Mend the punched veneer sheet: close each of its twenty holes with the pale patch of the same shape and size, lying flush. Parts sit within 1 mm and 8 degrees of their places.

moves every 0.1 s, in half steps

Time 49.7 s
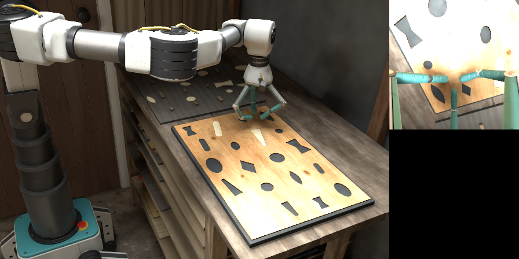C534 R549668521503600499411503545029t500479667i518510667m482510667e490580449

R457492651500470500500e523504599
R457496651500470500500e519504606
R458498649500470500500
R458498649501470498500
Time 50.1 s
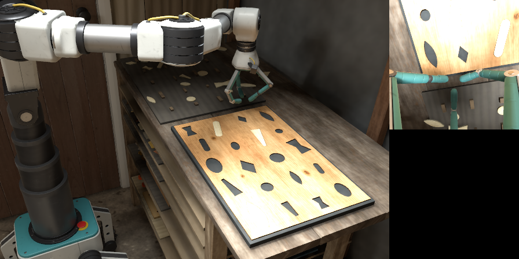C534 R543667547503600499404503528029t500479667i518510667m482510667e493580467

R458500649501470498500
R458504646501472498500e497510622
R463508632500478500500
R467512612501484498500
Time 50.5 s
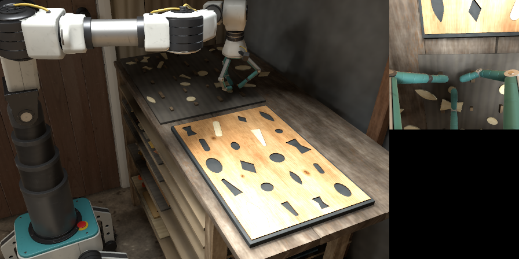C534 R536669571503600499401503513029t500479667i518510667m482510667e493581488

R476518577
R485524548501496498500
R493522520
R496516507
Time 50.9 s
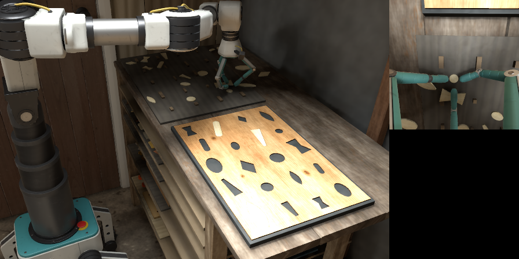C534 R534673580503600499401503510029t500479667i518510667m482510667e492584498

R496510502
hold
hold
hold
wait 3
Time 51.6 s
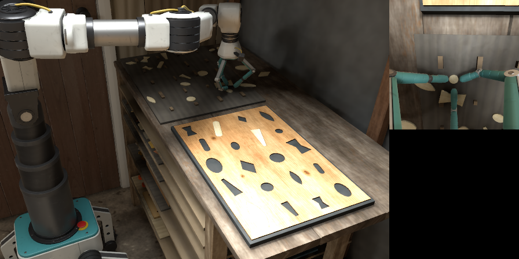C534 R534674580504600500401504510029t500479667i518510667m482510667e492585498

hold
R500506503
R502514504
R500522503
R499522502
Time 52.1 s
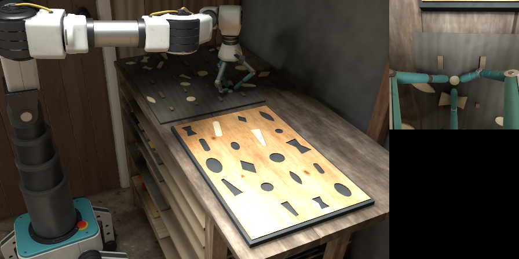C534 R534677580503600500401503510029t500479667i518510667m482510667e491587499

R498516499
R497512500
hold
hold
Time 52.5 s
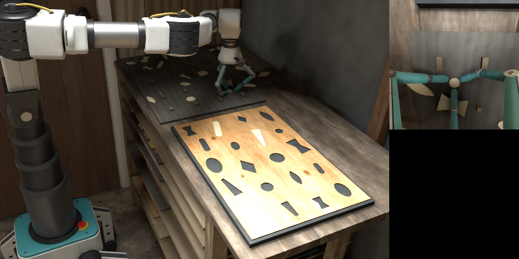C534 R535679580504600500401504510029t500479667i518510667m482510667e491588499

hold
Rt500503500i498499500m502499500
Rt500505500i496498500m504498500
Rt500505500i496498500m504498500
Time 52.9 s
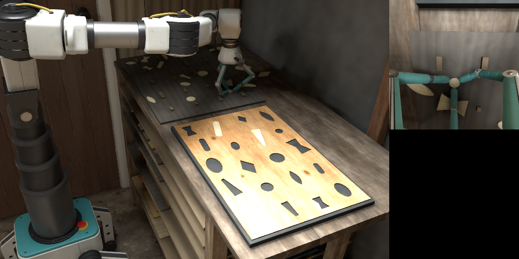C534 R535679580504600500401504510022t500483667i515509667m485508667e491588499

Rt500505500i496498500m504498500
Rt500505500i500500501m501500500
Rt500501499i498499499m502499499
Rt500502498i495497497m505497497
hold
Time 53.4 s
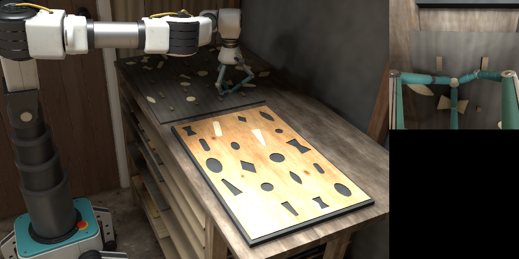C534 R534679580504600500401504510017t500486666i514508667m487508667e491588499

Rt500503499i495497498m505497498
Rt500503499
Ri494497497m506497497
Rt500504498i493496497m507496497
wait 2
R498490499
R498480499m506497497
R501460493i494497497e504476493
R507446480
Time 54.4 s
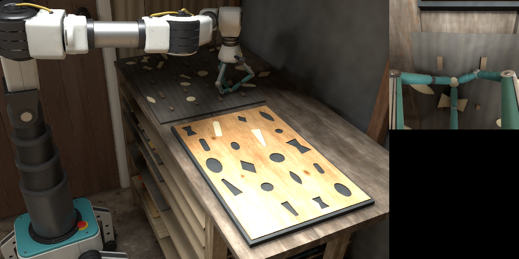C534 R535676580503600500401503510017t500486666i514508667m487507667e491587498

R526444443t500503498
R543454405500502500500t500503499
R558468375500504500500i495497498m505497498e513484405
R563480366499504502500e506488405
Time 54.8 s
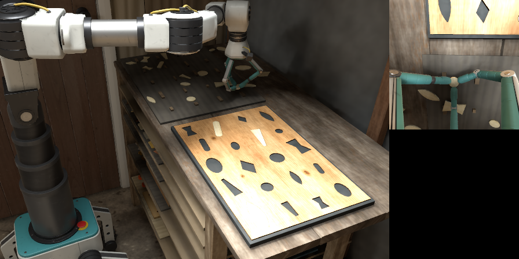C534 R541668566504600500401504511017t500486666i514507667m487507667e494582486

R564488365499504502500e502490412
R564494365499504502500
R563496366500504500500m505498497
R561498365500504500500
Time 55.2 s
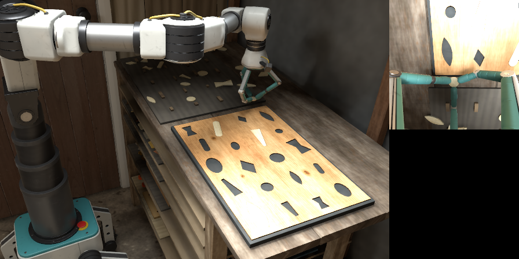C534 R553667543503600500401503513017t500486667i514507667m487507667e494581471

R561500365498504499500e492504432
R561500368498504499500e492502442
R555502381498504499500e494502458
R545506399
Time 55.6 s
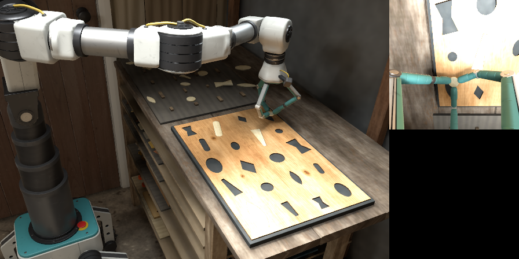C534 R563668520503600500401503516017t500486667i514507667m487507667e492581459

R530514431
R517520459
R507520482
R501514493
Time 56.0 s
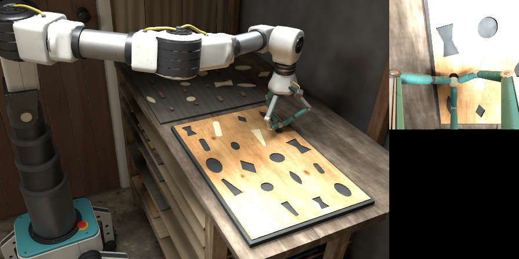C534 R568671511503600499401503516017t500486667i514507667m487507667e492583457

R498506499
hold
hold
R496498502
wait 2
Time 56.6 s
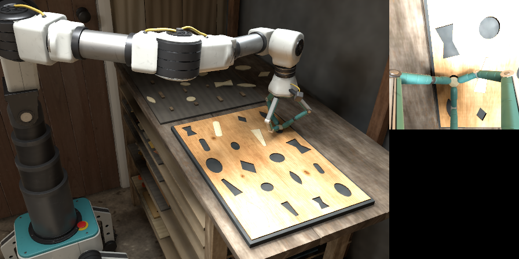C534 R568672510504600499401504516017t500486667i514507667m487507667e492584457

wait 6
R496504502
R497510503500502500500
R497514503
R499512502
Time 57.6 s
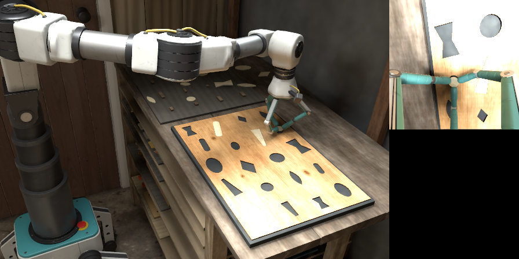C534 R568674511503600499401503517017t500486667i514507667m487507667e492584457

R497510500
hold
R496502502
hold
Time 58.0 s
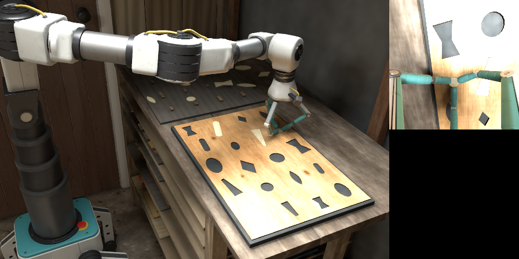C534 R568676511503600499402503517017t500486667i514507667m487507667e492585457

hold
Rm504497498
hold
hold
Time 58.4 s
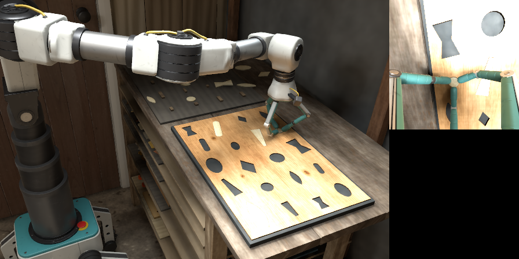C534 R568676511503600499402503517017t500486667i514507667m487507667e492585457

R497496500t500502499i498499499m502499499
Rt500501500i500500501m501500500
Rt500499500i501500500m499501500
Rt500498500i502501500m498501500
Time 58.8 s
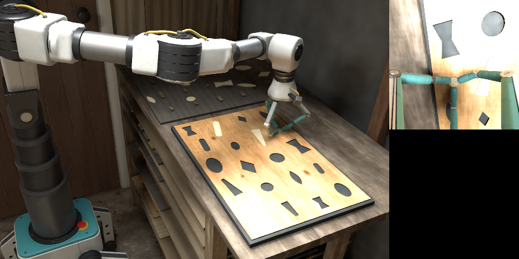C534 R568676511503600499402503517017t500486667i514507668m487507667e492585457

Rt500497500i503502500m497501500
Rt500497500m498502500
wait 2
R497496500
R497494500
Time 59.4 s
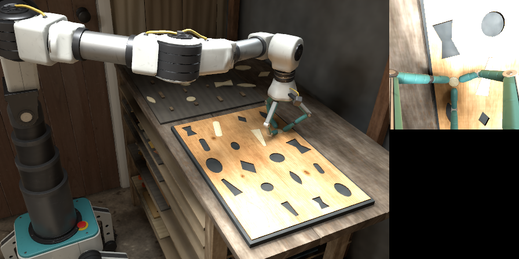C534 R568676511503600499402503517024t500482667i516509668m484510667e492585457

hold
hold
Rt500499501
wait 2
R496484502t500494500i505503500m495503500
R493472505m494503500
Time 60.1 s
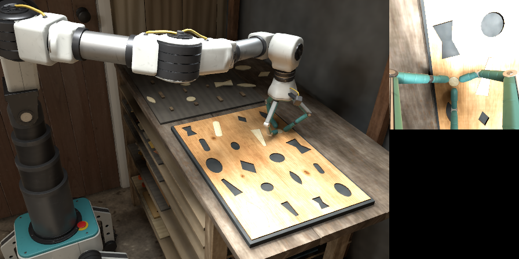C534 R568675510503600499402503517028t500479668i518510668m483510667e492585457

R478462516i504503500
R457460531e498478487
R422466557500498500500e496478480
R394472580e496482483
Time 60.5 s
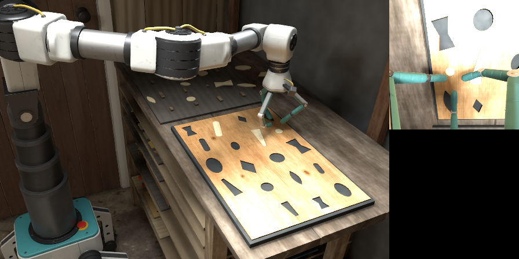C534 R563669515504600499402504517037t500475668i522513668m478513668e491581455

R374482594500496500500e498490490
R368488600e502494504
R367492602500496503500e504498517
R367496602e506500526
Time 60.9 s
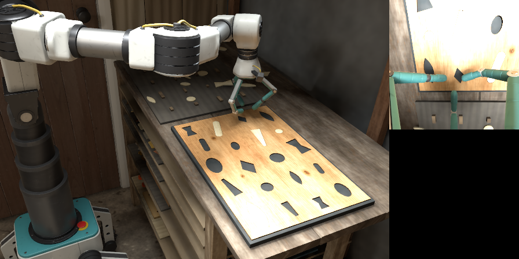C534 R541667532504600499401504515037t500475668i522513668m478513668e491579454

R367498599500496503500e508502539
R367500599e509504545
R367500599500496500500e510504556
R370504599e509508560
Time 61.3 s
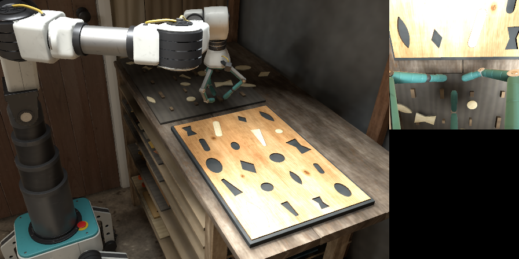C534 R519667549504600499401504513037t500475668i522513668m478513668e493579462

R383510589e508510565
R401514575502498501500e506512558
R430520553
R456524533
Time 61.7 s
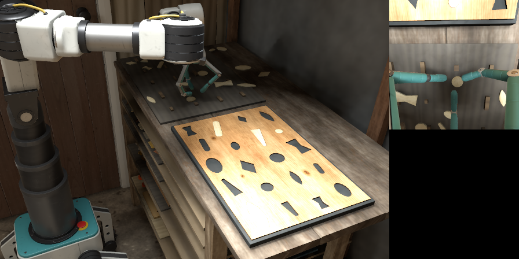C534 R501670563504600500401504512038t500475668i522513668m478513668e494581473

R478522516
R490518505
hold
hold
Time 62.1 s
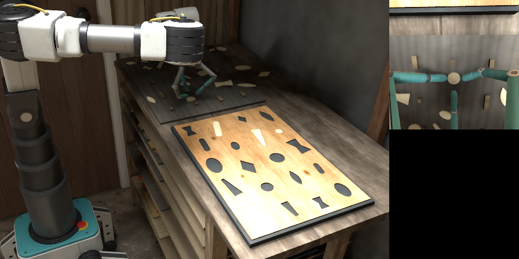C534 R498673564504600500401504512037t500475668i522513668m478513668e494583474

hold
hold
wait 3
R497508503
R499518504
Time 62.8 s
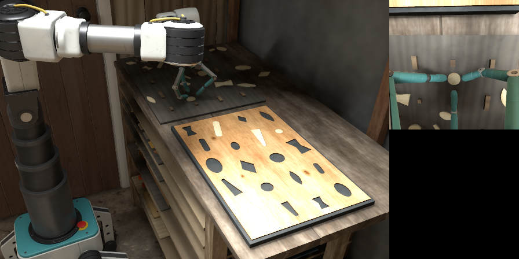C534 R499674564504600500401504512038t500475668i522513668m478513668e494583474

R497526503499500502500
R499524502
R497518500
R497512500
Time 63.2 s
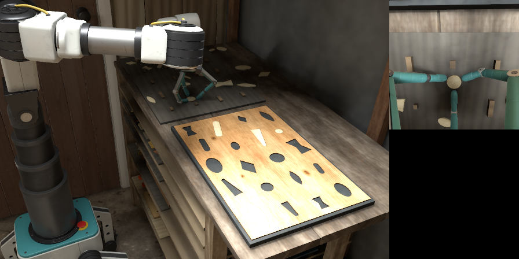C534 R499678565503600499401503512038t500475668i522513668m478513668e494586475

hold
hold
Rt500503500i498498500m502499500
Rt500505500i496497500m504498500
Rt500505500
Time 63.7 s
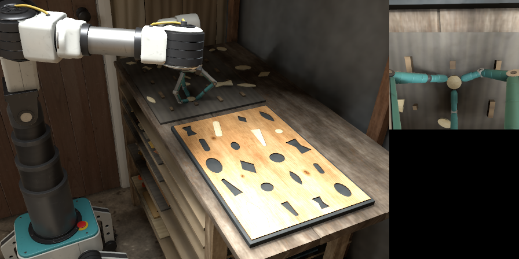C534 R499679565503600500401503512032t500478667i520511667m480512667e494586475

Rt500505500i496498500m504498500
Rt500505500i500500501m500500501
Rt500501499i498499499m502499499
Rt500502498i495497497m505497497
hold
Ri495498498
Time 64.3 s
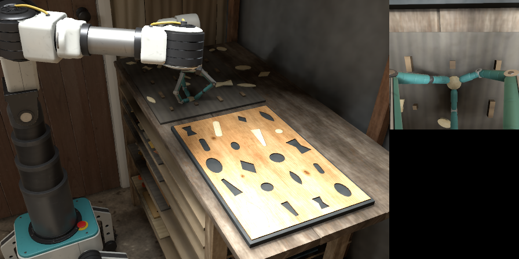C534 R499679565503600500401503512026t500482666i517509666m482510666e494586475

Rm504498499
Rt500502499i495498498m505497498
Rt500503499i494497498
Rm506497497
Rt500504498i493497497m507496497
hold
R499492502t500503499i494497498m506497498
R498480499i495497498m505497498
R502460491i495498498
R508444472t500503499
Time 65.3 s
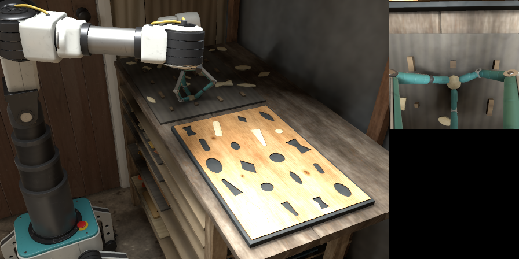C534 R499676564503600499401503512026t500482666i517509667m482510667e494585475

R526442433t500502499i496498498m504498498
R545452390e488470392
R558468360e479476368
R563482348e469484359
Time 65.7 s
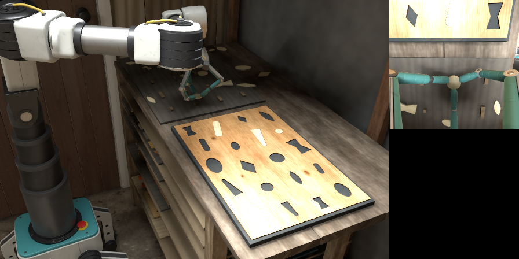C534 R506668549503600500401503512026t500482666i517509667m482510667e492580459

R563492345e462494367
R563496345498498499500e455498374
R563496348e450500383
R563496348e445500389
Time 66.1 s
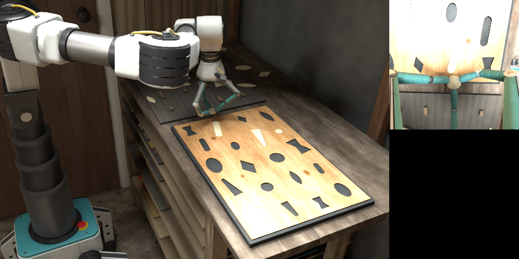C534 R517667522503600500401503511026t500482666i517509667m482510667e485579436

R563496348e446500403
R564498346e444500409
R564498346e446502422
R563498348
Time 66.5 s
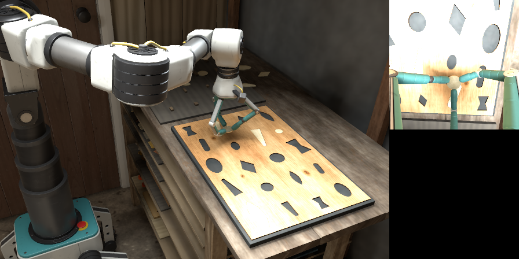C534 R528667496503600500401503511026t500482666i517509667m482510667e475579420

R563496348
R563498348
R564498346
R561500350498498499500
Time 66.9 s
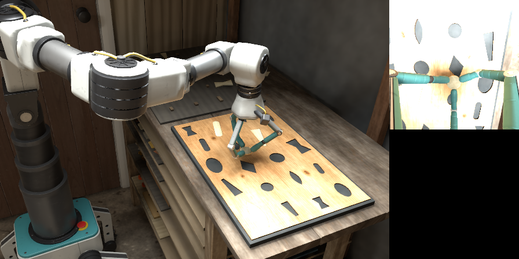C534 R540667469503600500401503511026t500482666i517509667m482510667e467580410

R554502364
R546506386e491498489
R533514422
R519520453
